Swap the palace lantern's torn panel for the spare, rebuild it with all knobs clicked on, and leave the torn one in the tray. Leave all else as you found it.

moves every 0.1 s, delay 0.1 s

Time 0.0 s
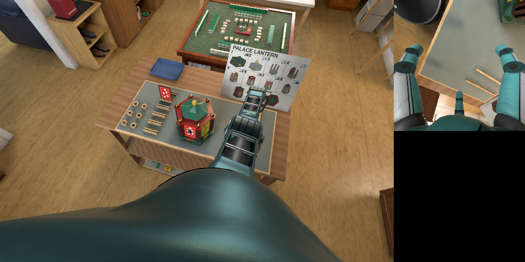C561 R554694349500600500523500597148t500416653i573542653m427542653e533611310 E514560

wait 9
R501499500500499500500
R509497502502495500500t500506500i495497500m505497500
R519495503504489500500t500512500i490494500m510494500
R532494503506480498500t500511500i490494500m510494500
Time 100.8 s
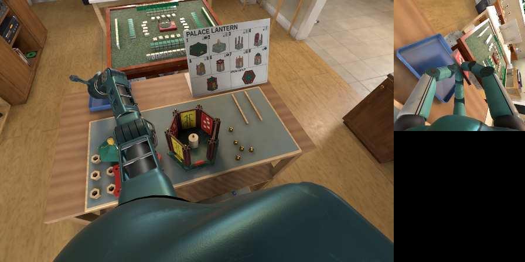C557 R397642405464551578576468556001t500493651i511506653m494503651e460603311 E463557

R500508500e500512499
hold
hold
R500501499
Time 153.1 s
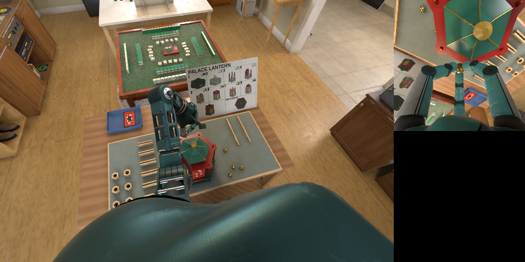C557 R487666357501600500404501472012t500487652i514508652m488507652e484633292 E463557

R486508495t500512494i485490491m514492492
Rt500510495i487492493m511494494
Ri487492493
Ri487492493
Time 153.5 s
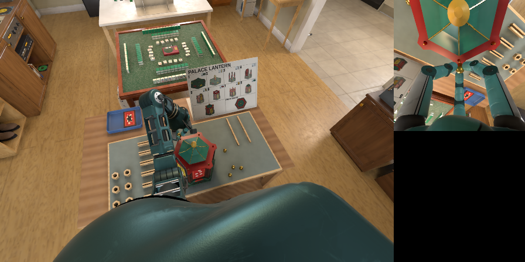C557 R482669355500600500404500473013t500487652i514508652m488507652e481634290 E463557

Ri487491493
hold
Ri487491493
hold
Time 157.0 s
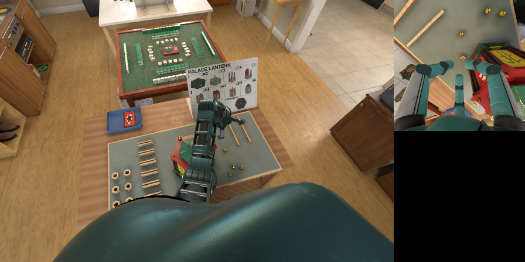C557 R528685365501600500427501432027t500478653i519511652m481511652e501635290 E463557

R526555484500485501500
R517546488501489501500
R509534494502493500500
R503518498
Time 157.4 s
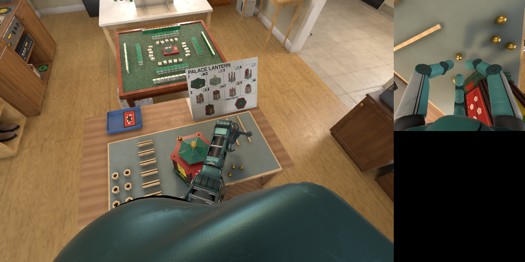C557 R538706361500600499441499419028t500478653i519511652m481511652e507637285 E463557

R500507499
hold
hold
hold
hold
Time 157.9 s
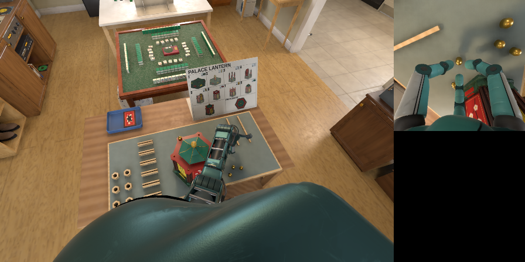C557 R538710360500600500443500418028t500478653i519511652m481511652e508637285 E463557

hold
R500506500
R500513501
R500515501
R500513501t500503500i498499500m502499500
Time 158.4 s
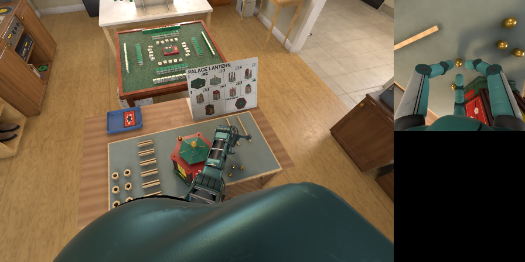C557 R538712360500600500443500418028t500478653i519511652m481511652e508637286 E463557

R499511500t500505500i496498500m504498500
R499509499t500505500
R500505500t500505500i496498500m504498500
Rt500505500i496498500m504498500
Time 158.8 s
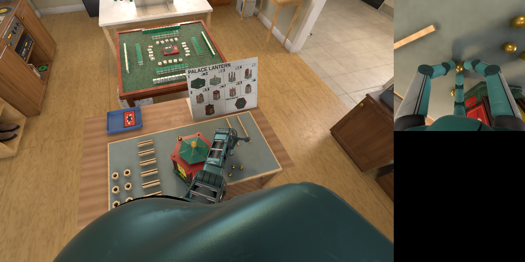C557 R538718360500600500443500418021t500482653i516509652m484510652e508635288 E463557

Rt500505500i496498500m504498500
Rt500500499i500500499m504498500
Rt500504498i495497497m504498498
Rt500510495i488493493m511494494
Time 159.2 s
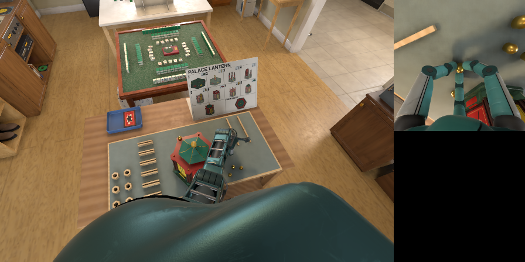C557 R538718361500600500443500418015t500485653i515508653m486508653e509635288 E463557

Rt500512494i485491492m512493492
R500498500t500511495
R500488500m512493493
R499477501
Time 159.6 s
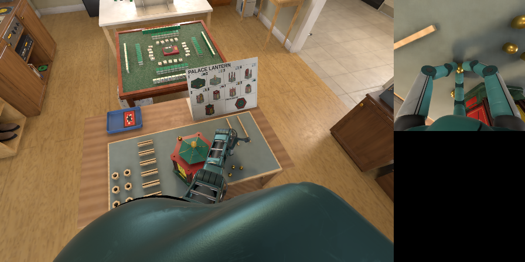C557 R538718360500600500443500418013t500486652i514508652m487507652e509635288 E463557

R496467505500500501500i487492493
R491460510501500502500t500511494i486491492
R481452514502499502500t500513494i484490491m514492492
R470447516502499501500t500514492i482489489m516491490
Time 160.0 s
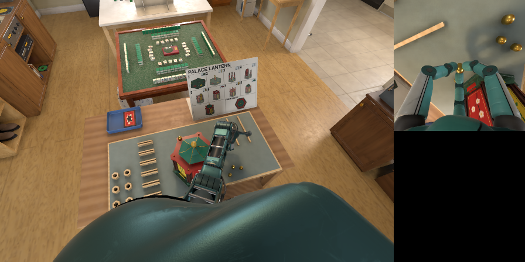C557 R536704363499600501443501418013t500486652i514508652m487507652e507637286 E463557

R461446514501497500500i481489489m517490490
R455448509500496499500
R451452500500495498500t500514493
R448456493500494497500
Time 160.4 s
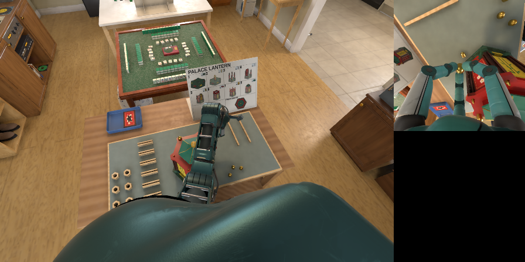C557 R521681368499600504446503416012t500487652i513508652m488507651e501637287 E463557

R446462484499492497500
R444469475498491497500
R446479465497490498500
R450489458496489499500
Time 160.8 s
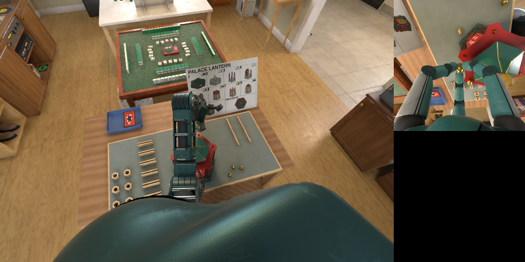C557 R498664362504600504456505410012t500487652i513508652m488507652e491638285 E463557

R458502451496489501500
R466513448497490503500
R479519457498492503500
R490520471498495503500
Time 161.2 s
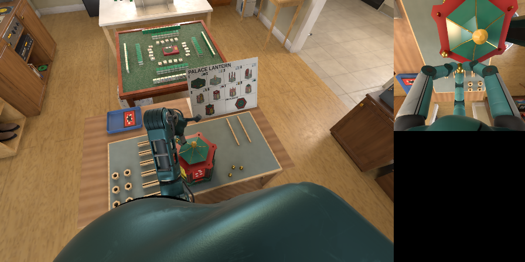C557 R479663341503600501470502405012t500487652i513508652m488507652e486644272 E463557

R497513487t500512494i484490491m514492492
R499505497t500510496i487492493m512494494
Ri487492493
Rt500510495
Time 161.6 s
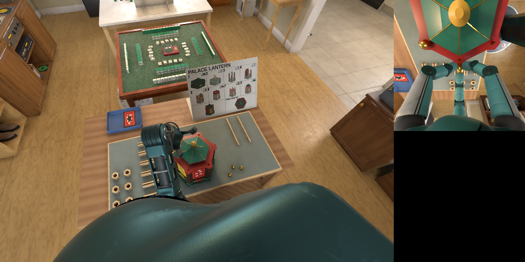C557 R476669334500600500475500403012t500487652i513508652m487507652e487647264 E463557

Ri487492493
hold
hold
hold
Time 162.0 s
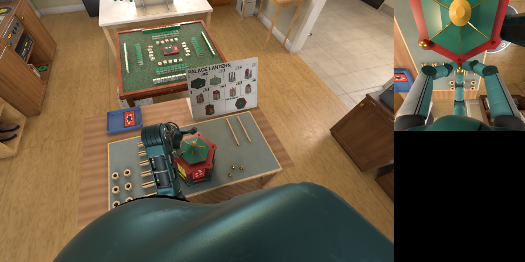C557 R476669334500600500475500403013t500487652i514508652m487507652e487647264 E463557

R500506501
R500511501
R500511500
R500509500
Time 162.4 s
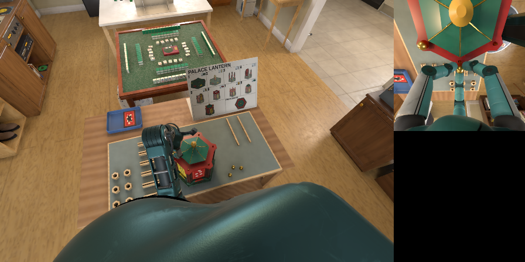C557 R476671334500600499475499403013t500487652i514508652m487507652e488647262 E463557

R500508500
R500508500
R500508500501500500500
R500507500
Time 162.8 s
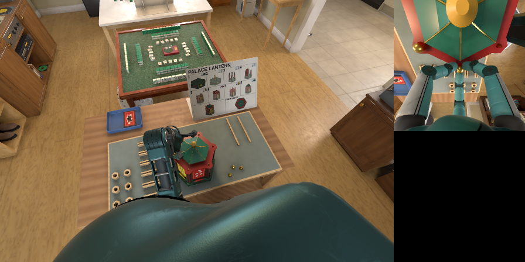C557 R476675334500600500475500403013t500487652i514508652m487507652e488647261 E463557

R500505500
Rt500511494i485490491m514493491
Rt500513494i483489490m516492491
Rt500514493i482488489m518491490
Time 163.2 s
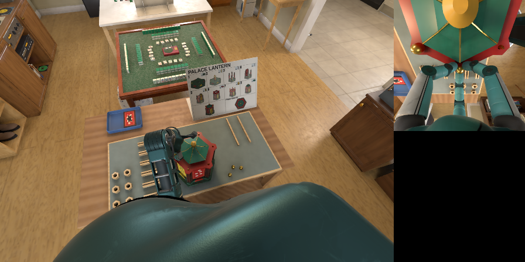C557 R476677334500600501475501403012t500487652i513508652m487507652e488648260 E463557

R500503500t500511495i486491492m513493493
R500502500t500504499i495497498m505498498
R500501500t500499500i501500500m499500500
R500501500t500499500i501501500m499501500
R500499500t500498500i501501500m499501500
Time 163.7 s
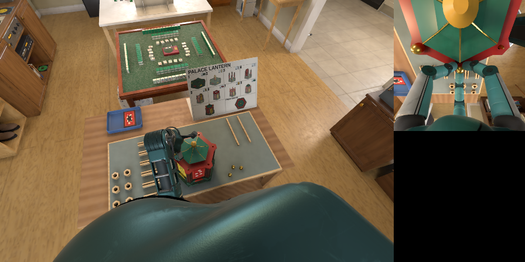C557 R476676334500600501475501403014t500486652i514508652m487508652e488648260 E463557

R500490499t500498500i502501500m498501500
R500479498t500494500i504502500m495503500
R503476494500501500500t500494500
R508478489499504500500
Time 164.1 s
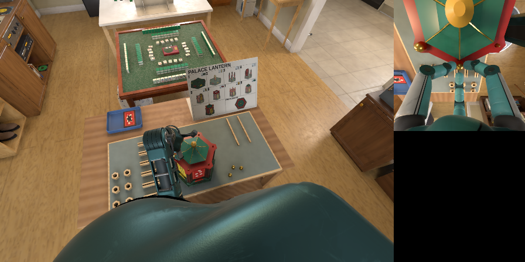C557 R476672333500600501475501403020t500483652i517510652m484509652e488647261 E463557

R522478481498509499500
R536478475498514499500
R548486475498517500500m500500501
R556495480497519500500
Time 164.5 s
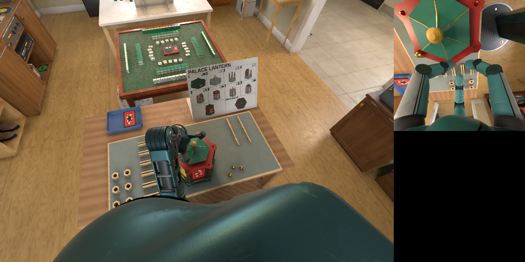C557 R486662326501600499462499407028t500478653i519511653m481511652e490647261 E463557

R561505487496519500500
R561514494497518500500
R558523500498517500500
R556528504498516500500
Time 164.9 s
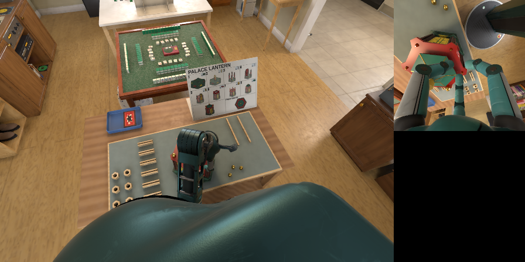C557 R511663320498600495438495421028t500478653i519511653m481511653e495648259 E463557

R552534508499516499500
R548539510500516499500
R541546511501515498500
R532551512503514497500
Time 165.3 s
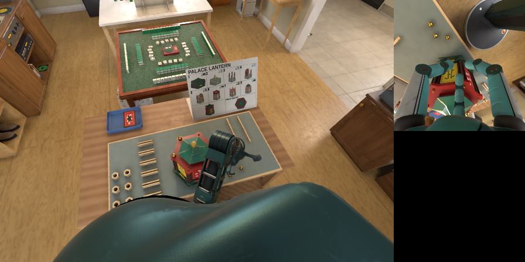C557 R533678322496600494421493439028t500478653i519511653m481511653e500648260 E463557

R518556510504512497500
R506556506504510496500
R499546502503506497500
R497533500503502498500
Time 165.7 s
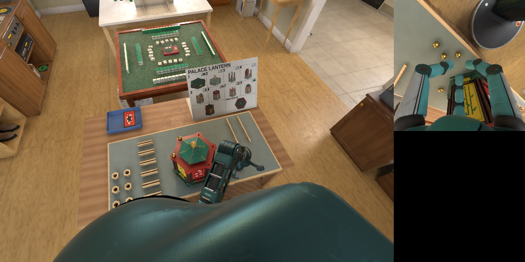C557 R542701326498600498411497454028t500478653i519511653m481511653e501648259 E463557

R498517500
R499506500
hold
hold
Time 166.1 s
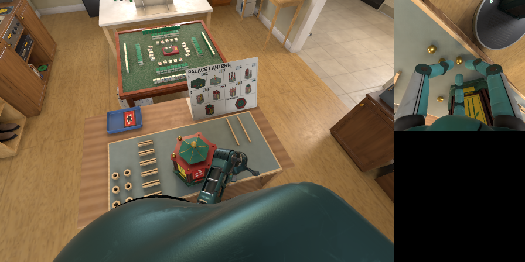C557 R542709327500600500410500456028t500478653i519511653m481511653e500648258 E463557

hold
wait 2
R500510500
R501519500500501500500t500503500i497499500m503498500
R501519501t500505500i496497500m505497500
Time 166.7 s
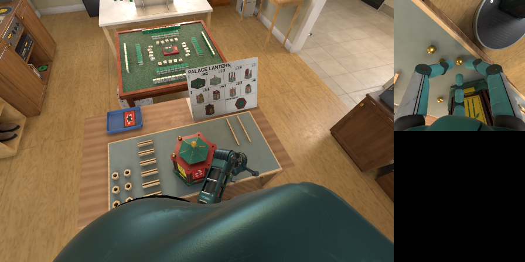C557 R542711327500600500410500456028t500478653i519511653m481511653e500648258 E463557

R500515501t500505500
R500508500t500505500i495497500m505497500
R500502500t500505500i495497500m505497500
Rt500505500i495497500m505497500
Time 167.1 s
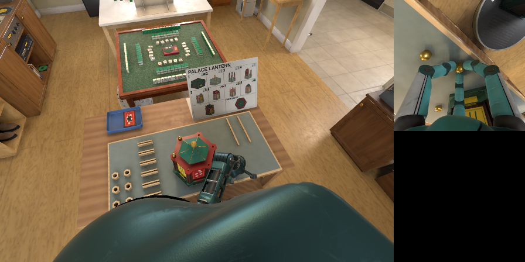C557 R542718327500600500410500456017t500483653i515509653m486508653e500648259 E463557

Rt500503498i495497497m505497497
Rt500509495i488493493m512493492
Rt500514492i482489488m519489487
R500498500t500515492i481489488
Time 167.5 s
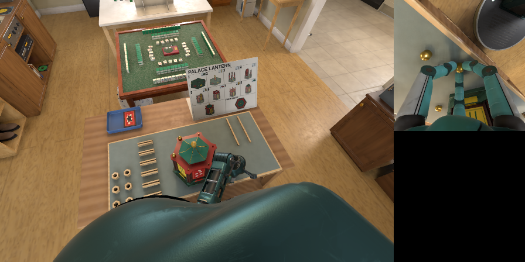C557 R542718327500600500410500456014t500485653i514508653m487507653e500648259 E463557

R500485500
R500470500
R500454499498500501500
R499443497497501501500
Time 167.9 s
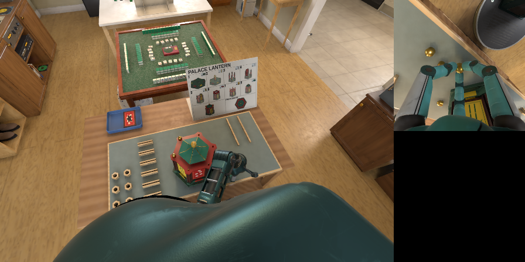C557 R542711327500600501410500456012t500486652i513508652m488507652e500648258 E463557

R492437496498502499500
R481437494499502497500
R467443492499501496500
R454451491499500497500
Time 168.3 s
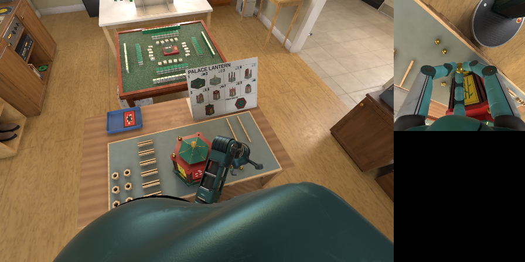C557 R538685325502600499409501458012t500486652i513508652m488507652e499648259 E463557

R444462491500498499500
R438473491500497501500
R435486491500496503500
R436496492500495504500
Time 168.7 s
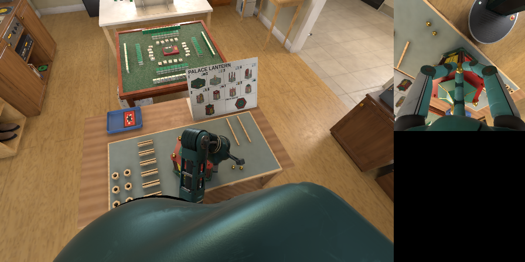C557 R516668321505600500410505456012t500486652i513508652m488507652e494648259 E463557

R449505494499496504500
R465509496499497503500
R482507498
R495503499500500502500
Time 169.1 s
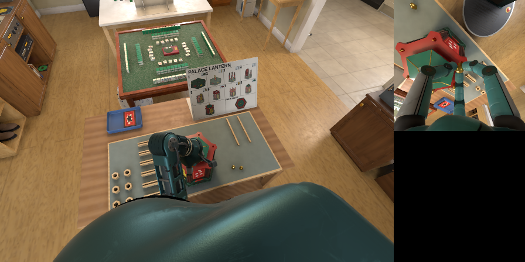C557 R494668318502600500413501451012t500486652i513508652m488507652e490648257 E463557

hold
hold
hold
hold
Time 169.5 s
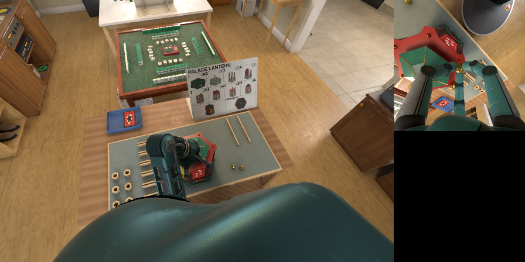C557 R492669318500600500413500451012t500486652i513508652m488507652e490648256 E463557

hold
R500505501
R500510502
R500511501
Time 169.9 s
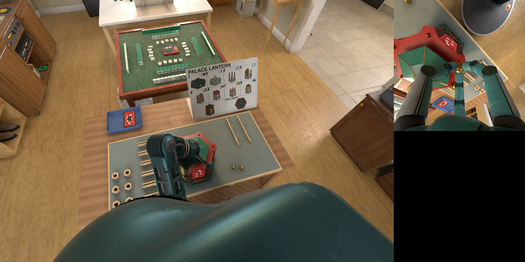C557 R492671318500600500413500451012t500486652i513508652m488507652e490648256 E463557

R500509500
R500508500
R500508500
R500508500
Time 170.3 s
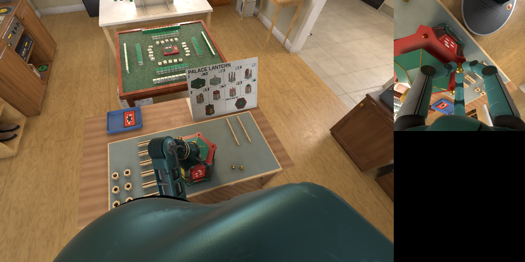C557 R492675318500600500413500451012t500486652i513508652m488507652e491649254 E463557

R500508500
hold
hold
hold
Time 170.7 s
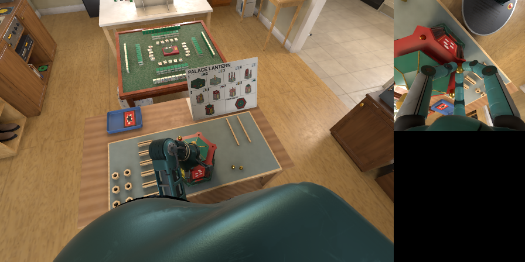C557 R492677319500600500413500451012t500486652i513508652m488507652e491649253 E463557

R499502501t500510495i486491492m514492492
R499501501t500504499i495497498m505497498
R500501500t500499500i501500500m499500500
R500499500t500499500m499501500
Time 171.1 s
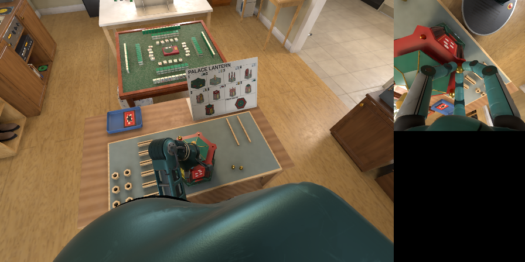C557 R492676319500600500413500451013t500485652i514508652m488507653e491649253 E463557

R500490499t500498500i501501500m499501500
R501479500t500498499i502501499m498501499
R509478502500499499500t500495500i504503500m495503500
R520484505m495503500
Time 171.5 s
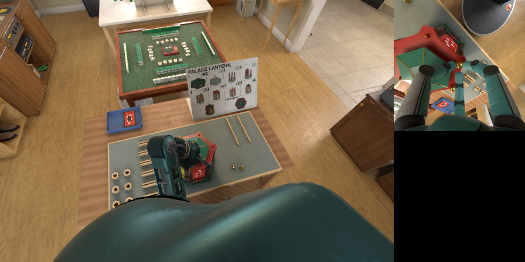C557 R493670318500600500413500451018t500483652i515509652m486508652e491649255 E463557

R538490510500499498500
R554494515500498497500t500498500
R561502517500496498500
R563511518500495498500
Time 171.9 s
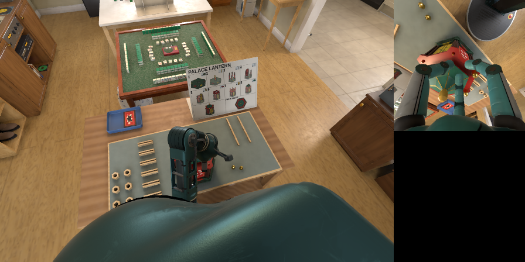C557 R511667324503600500414502448027t500478652i519511653m481511652e493648260 E463557

R560522519501495499500
R555532518501494500500
R547543516501493500500
R538552515501491501500
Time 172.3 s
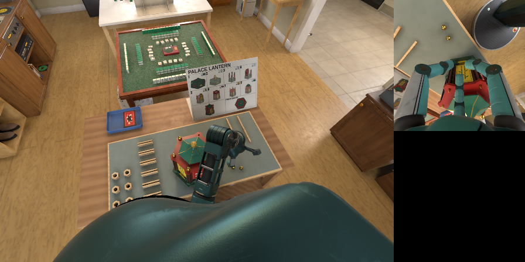C557 R536678331502600500419502441027t500478652i519511653m481511652e500647264 E463557

R525559513501489502500
R515560511501488502500
R508550507501491500500
R503536503501496499500
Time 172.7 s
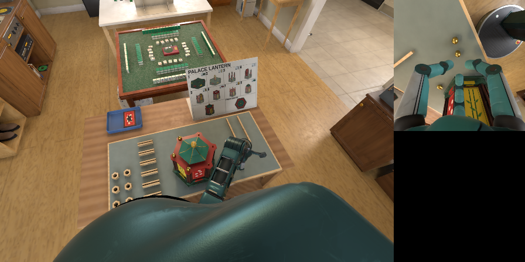C557 R546703336499600499429498429027t500478652i519511653m481511652e504646265 E463557

R500519500501498499500
hold
hold
hold
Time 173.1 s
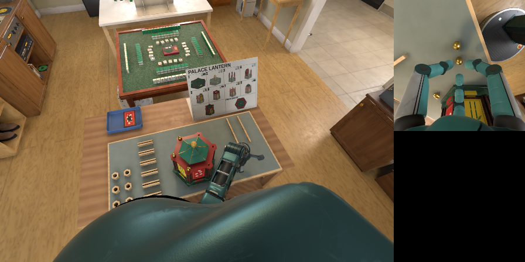C557 R547709337500600500431500427027t500478652i519511653m481511652e505646266 E463557

hold
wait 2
R500510501
R500520501t500502500i497498500m502499500
R500520500500501500500t500505500i495497500m504498500
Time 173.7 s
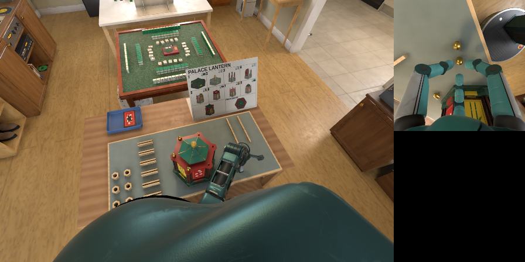C557 R547711337500600500431500427027t500478652i519511653m481511652e505646266 E463557

R500515500
R500508500t500505500i495497500m504497500
Rt500505500i495497500m504497500
R500500500t500505500i495497500m504497500
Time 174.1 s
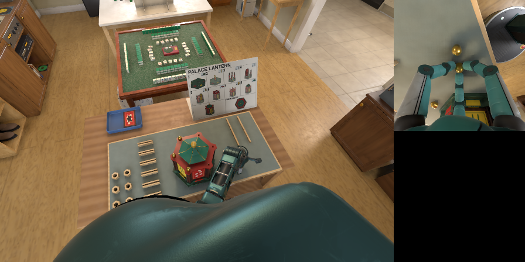C557 R547718337500600500431500428018t500483652i514508653m485509653e506645267 E463557

Rt500501499i497498498m502499499
Rt500506497i490494494m509495495
Rt500512493i484491489m515491490
Rt500515492i480489487m519489488
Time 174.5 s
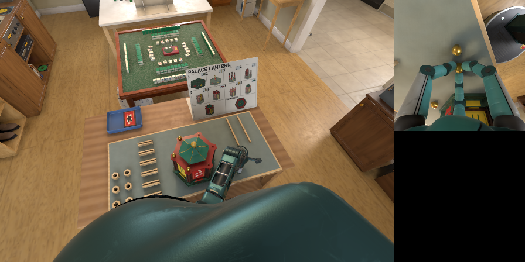C557 R547718337500600500431500428014t500484652i512507653m487508652e506645267 E463557

R500498500
R500486499t500512494i484491490m515491491
R499472500500499500500t500509496i487492493m512493493
R497459505501497501500
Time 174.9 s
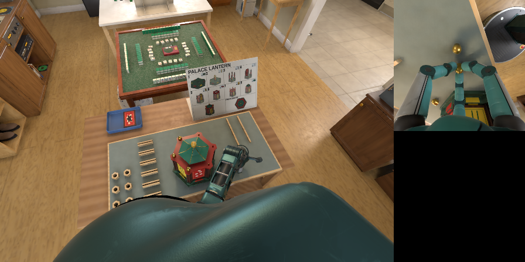C557 R547714337500600500431500428012t500485652i512507652m487507652e505645266 E463557

R494451511501495501500t500511495i485491491m514492492
R488445517502495501500t500513493i483490489m516490490
R482442521502494500500t500514493i481489488m518489489
R473445523502492499500
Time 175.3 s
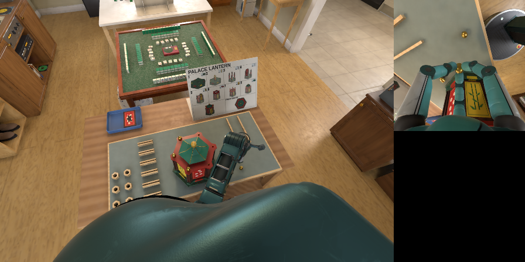C557 R543692343499600503436502423012t500485652i512507652m487507652e505645267 E463557

R464451523501490499500
R455459523500488500500
R449467524499486500500
R445478523497484500500
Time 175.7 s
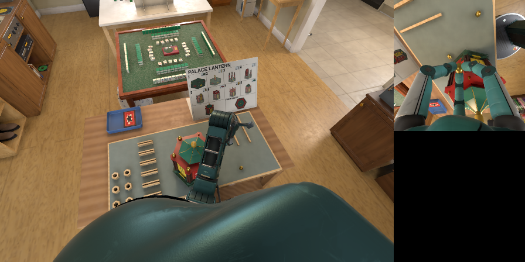C557 R526672352500600505449504414012t500485652i512507652m487507652e503643275 E463557

R445489521497483500500
R455500515497486500500t500512494i484491490m515491491
R469506509498491500500t500509496i487492493m512493493
R485505504t500511495i485491491m514491492
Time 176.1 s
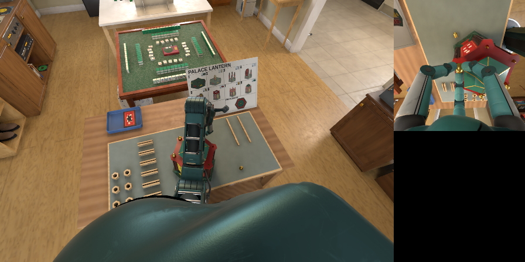C557 R505668360501600500470500405012t500485652i512507652m487507652e497639283 E463557

R496501501500499501500t500509496i487492493m512492493
Rt500510495
hold
hold
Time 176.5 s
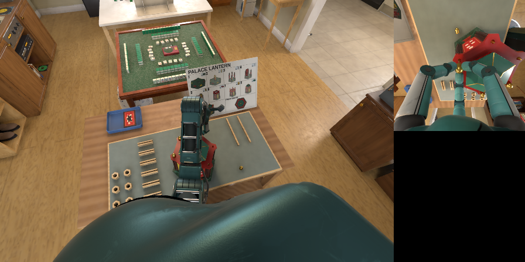C557 R503669361500600500472500404013t500485652i512507653m487507652e495639284 E463557

hold
hold
R501505500
R501511500
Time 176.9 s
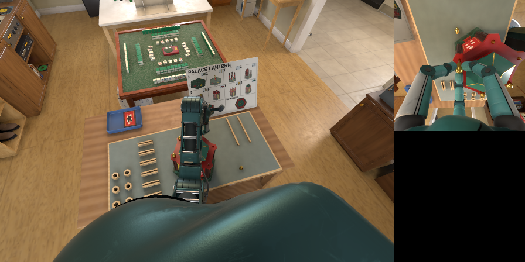C557 R503669361500600500471500404013t500485652i512507653m487507652e495639284 E463557

R501511500
R500509500
R500508500
R499508500
